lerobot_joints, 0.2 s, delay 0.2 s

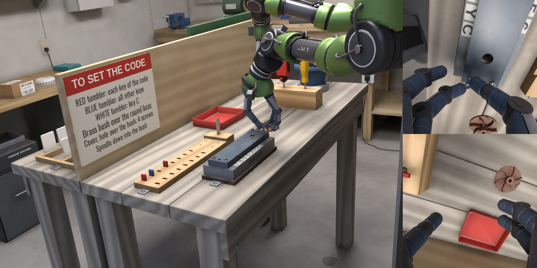R joints 17 -17 125 -37 -92 -116, 338 -369 192, 0 0 -100, -4 100 0, 72, tips 0 -45 145, 12 44 147, -12 44 147. L joints -53 -11 102 -23 -61 -133, 320 -54 84, -6 -5 -100, 97 -24 -5, 15, tips 0 8 145, 12 -38 146, -12 -12 146. Torso joints 776. Base. Camera 197 1098 490, 24 -91 -34, -97 -22 -10
{"right_j1.pos": 16.8, "right_j2.pos": -16.8, "right_j3.pos": 124.5, "right_j4.pos": -37.5, "right_j5.pos": -91.8, "right_j6.pos": -116.0, "right_grip.pos": 57, "right_thumb_x.pos": 0.0, "right_thumb_y.pos": -45.2, "right_thumb_z.pos": 145.5, "right_index_x.pos": 11.5, "right_index_y.pos": 44.0, "right_index_z.pos": 146.6, "right_middle_x.pos": -11.5, "right_middle_y.pos": 44.2, "right_middle_z.pos": 146.6, "left_j1.pos": -53.2, "left_j2.pos": -11.2, "left_j3.pos": 102.1, "left_j4.pos": -23.4, "left_j5.pos": -60.7, "left_j6.pos": -133.4, "left_grip.pos": 12, "left_thumb_x.pos": 0.0, "left_thumb_y.pos": 7.7, "left_thumb_z.pos": 144.6, "left_index_x.pos": 11.5, "left_index_y.pos": -37.6, "left_index_z.pos": 146.4, "left_middle_x.pos": -11.5, "left_middle_y.pos": -11.5, "left_middle_z.pos": 146.1, "t1.pos": 775.8, "forward.pos": 0.0, "left.pos": 0.0, "turn_left.pos": 0.0}

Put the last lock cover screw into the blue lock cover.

{"right_j1.pos": 16.8, "right_j2.pos": -16.8, "right_j3.pos": 124.5, "right_j4.pos": -37.5, "right_j5.pos": -91.8, "right_j6.pos": -116.0, "right_grip.pos": 57, "right_thumb_x.pos": 0.0, "right_thumb_y.pos": -45.8, "right_thumb_z.pos": 145.3, "right_index_x.pos": 11.5, "right_index_y.pos": 44.2, "right_index_z.pos": 146.6, "right_middle_x.pos": -11.5, "right_middle_y.pos": 44.7, "right_middle_z.pos": 146.3, "left_j1.pos": -53.2, "left_j2.pos": -11.0, "left_j3.pos": 100.5, "left_j4.pos": -23.8, "left_j5.pos": -59.4, "left_j6.pos": -132.6, "left_grip.pos": 9, "left_thumb_x.pos": 0.0, "left_thumb_y.pos": 5.0, "left_thumb_z.pos": 143.7, "left_index_x.pos": 11.5, "left_index_y.pos": -37.5, "left_index_z.pos": 146.6, "left_middle_x.pos": -11.5, "left_middle_y.pos": -9.3, "left_middle_z.pos": 144.5, "t1.pos": 775.8, "forward.pos": 0.0, "left.pos": 0.0, "turn_left.pos": 0.0}
